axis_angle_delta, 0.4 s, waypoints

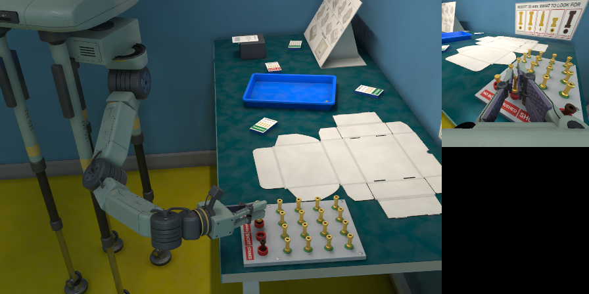R 768 -303 68, 56 80 -21, 82 -57 1, 7. Base. Camera 1121 -1182 839, -38 76 -53, 91 41 -7

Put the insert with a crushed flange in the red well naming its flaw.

position: 0.2 0.1 -1.0; gripper: 0.0
base: 0.0 0.0 0.0
